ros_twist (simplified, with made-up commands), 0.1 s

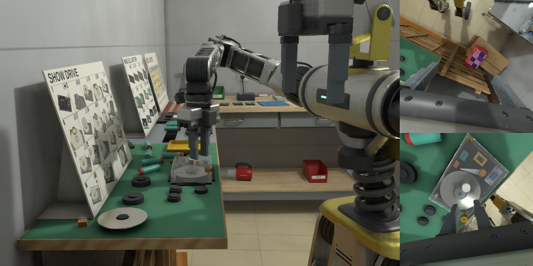R 348 -207 1077, 0 0 -100, -83 -55 0, 30. L 310 240 1284, 0 0 -100, 0 100 0, 110. Base. Camera 608 734 1348, -26 -94 -22, -96 27 -2

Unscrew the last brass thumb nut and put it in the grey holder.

right_twist: {linear: {x: -0.033, y: 0.130, z: -0.004}, angular: {x: 0.01, y: 0.00, z: -1.02}}
right_gripper: {position: 0.030}
left_twist: {linear: {x: 0.000, y: 0.000, z: 0.000}, angular: {x: 0.00, y: 0.00, z: 0.00}}
left_gripper: {position: 0.110}
cmd_vel: {linear: {x: 0.000, y: 0.000}, angular: {z: 0.00}}
